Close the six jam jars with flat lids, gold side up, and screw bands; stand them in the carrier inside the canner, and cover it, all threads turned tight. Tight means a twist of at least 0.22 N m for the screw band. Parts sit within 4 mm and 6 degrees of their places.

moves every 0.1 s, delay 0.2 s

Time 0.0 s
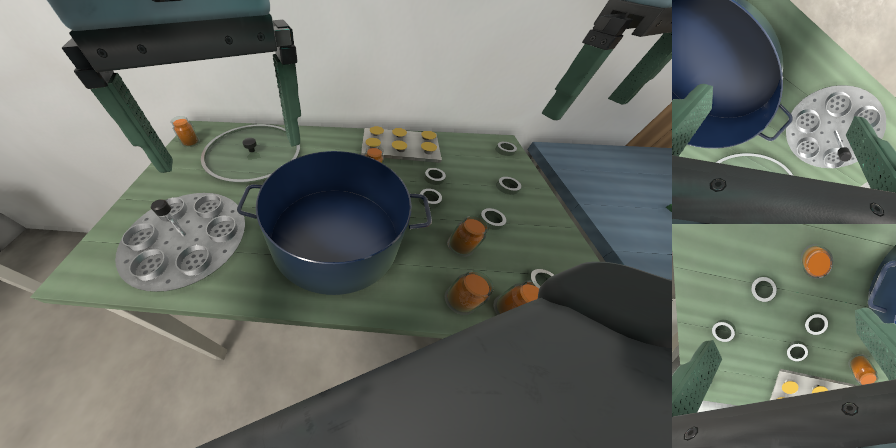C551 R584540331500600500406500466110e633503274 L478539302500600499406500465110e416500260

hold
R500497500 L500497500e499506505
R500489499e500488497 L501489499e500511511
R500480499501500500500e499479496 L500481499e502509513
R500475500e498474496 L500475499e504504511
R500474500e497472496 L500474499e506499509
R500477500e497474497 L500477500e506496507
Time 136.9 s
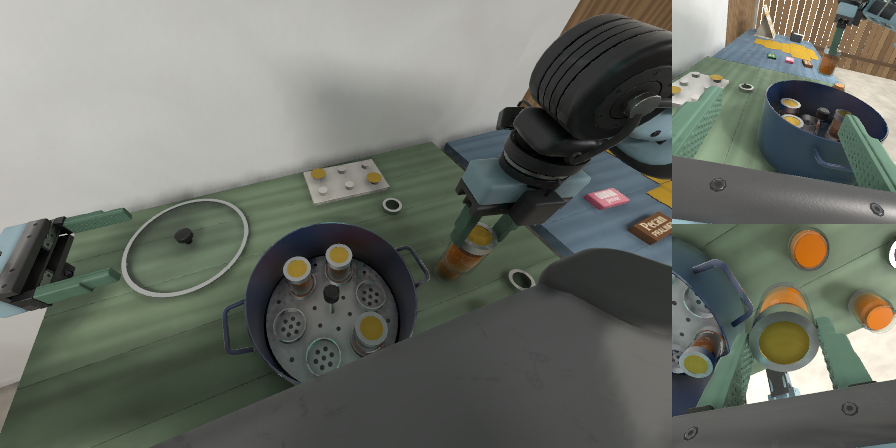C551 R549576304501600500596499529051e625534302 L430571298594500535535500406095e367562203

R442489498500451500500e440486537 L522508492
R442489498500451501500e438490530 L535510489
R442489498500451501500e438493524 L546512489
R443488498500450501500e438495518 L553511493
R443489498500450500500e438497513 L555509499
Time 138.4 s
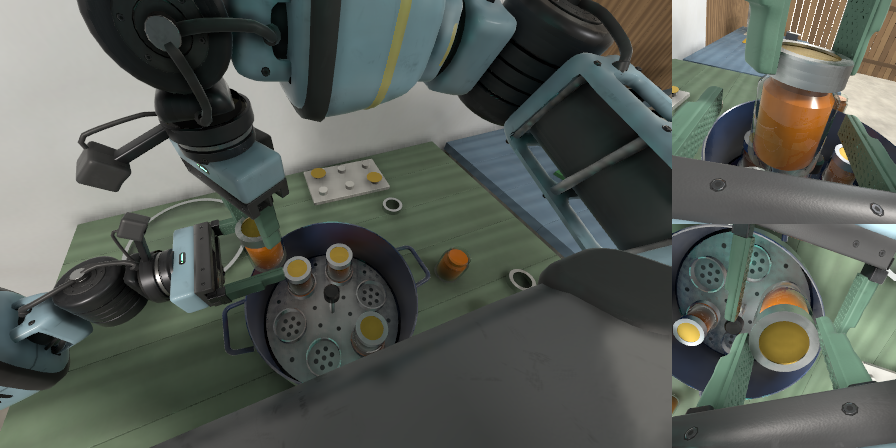C551 R477567300500600500422500563051e550525322 L481577302594500535535500406095e376573228

L500500499500500500478
L500500498
hold
hold
L500500500500500500468
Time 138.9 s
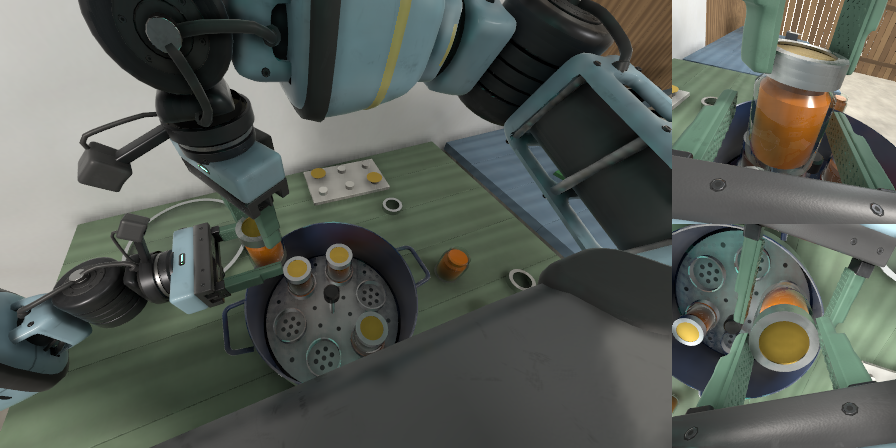C551 R477567301500600500422500563051e550525322 L481577301594500535535500406073e375573227

hold
hold
hold
R500500500500503500500
R500500500500520500500
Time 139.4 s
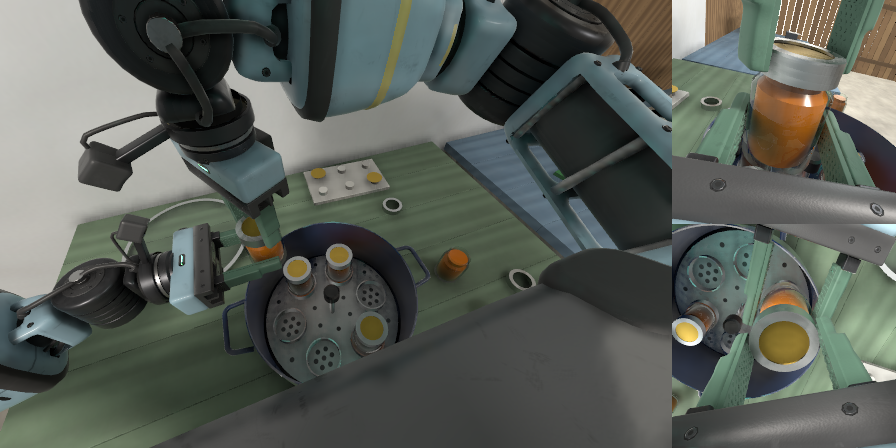C551 R477567301500600500423500563051e550525322 L481577301594500535535500406053e376573227

R500500500500539500500
R501499499500548500500
R501500499500550500500
R500500500500550499500e502488497
R500500500500549499500
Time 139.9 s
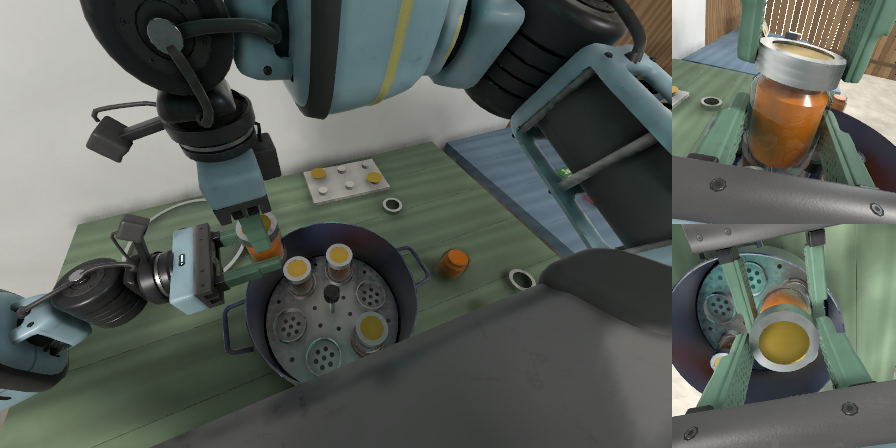C551 R477567301500600500478500598051e551522322 L481577301594500535535500406053e376572227

R500500499500549500500
R501500499500549500500
R501500500500550500500e502488496
R500500500500550499500
R500500499499550499500
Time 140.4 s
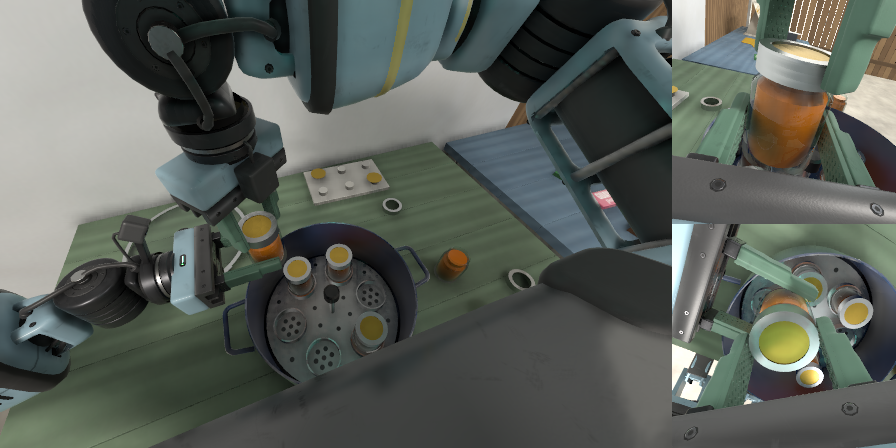C551 R477568301500600500565500576051e552516320 L481577301594500535535500406053e376573227

R500500499500549500500
R501500499500549500500e502485494
R501500499500549499500
R501500499500550499500
R500500499500550499500
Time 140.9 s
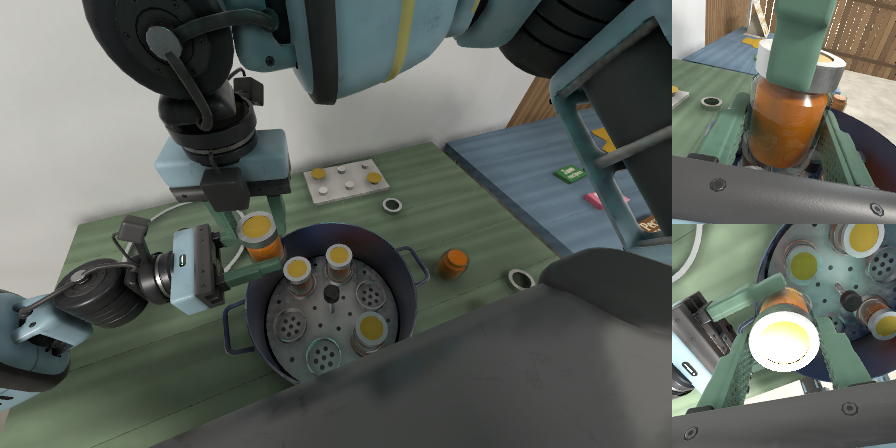C551 R477568301500600500600500495051e552509317 L481577301594500535535500406053e376573227

R501499500500550499500
R501500501500548500500
R501500500500531500500
R501500500500513499500
R500500500
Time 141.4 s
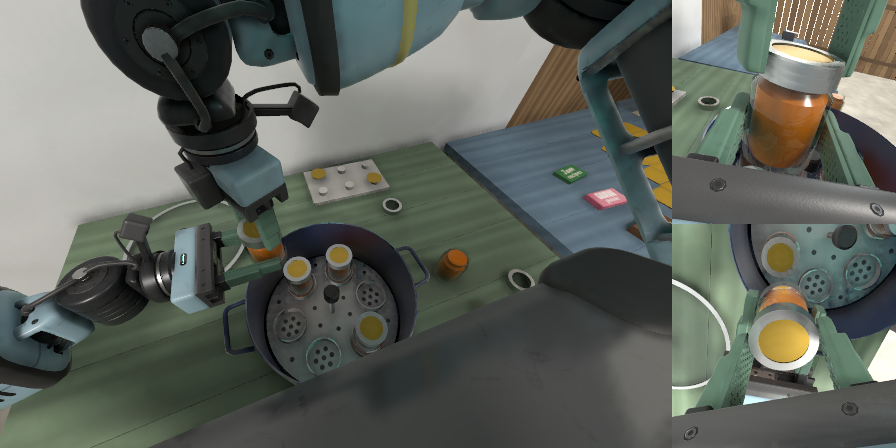C551 R477568301500600500567501426052e553503314 L481577301594500533533500406053e376573228

hold
L499500501500498500526
hold
hold
hold
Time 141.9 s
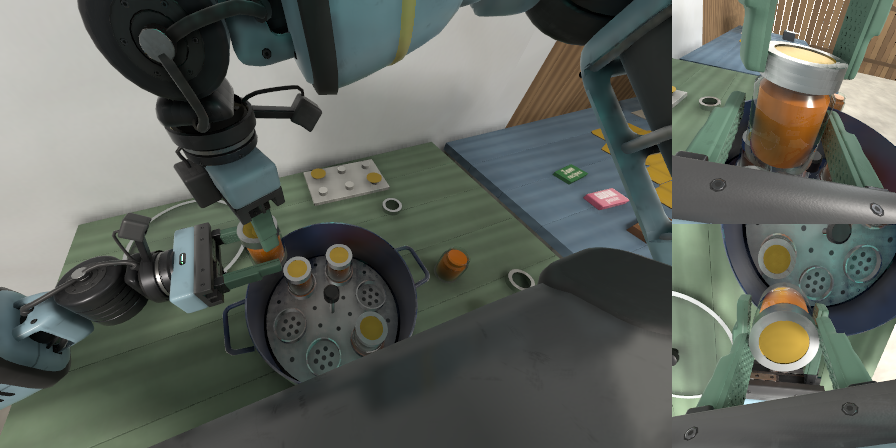C551 R477568301501600500564500423051e552503314 L481577301594500534534500406076e376573228

L499500500500499500516
L490498499
R501500498500499501500 L477497498
R503508490500496501500 L463496496
R505519480500493500500 L453494496
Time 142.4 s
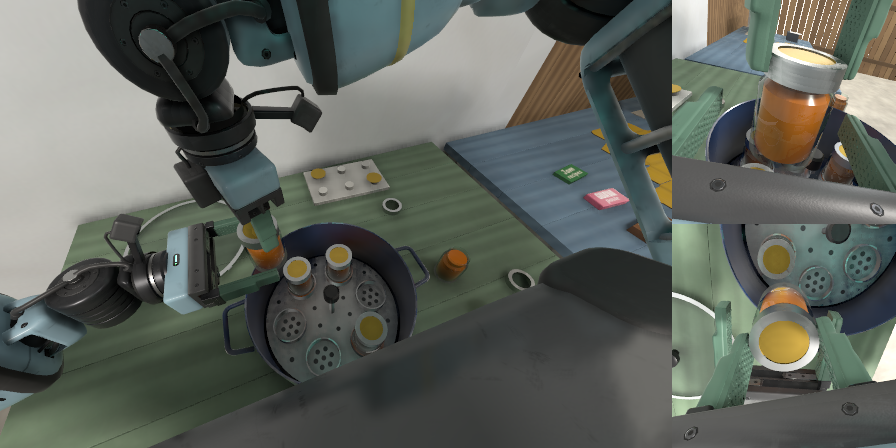C551 R477568301500600500565500424051e553503314 L476577301594500535535500406095e374572224

R508532470500489499500 L447493496
R510541466500486500500e490510503 L445493495
R508544475500486500500e488514504 L445493495
R504543488500487500500e488518506 L447493496
R501534496500490500500 L454495497
